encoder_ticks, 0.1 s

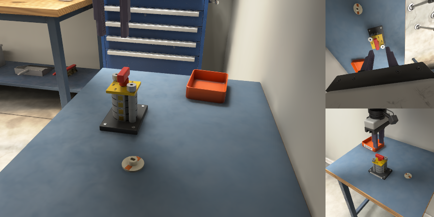R joints -19 103 82 99 76 96 32, 668 -269 198, 0 0 -100, -92 40 0, 34. Torso joints 614. Camera 627 -784 322, 23 84 -49, 97 -25 3
1836,3216,2980,3171,2914,3142,2408,34,614

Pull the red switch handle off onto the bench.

1842,3216,2985,3160,2918,3142,2410,34,614
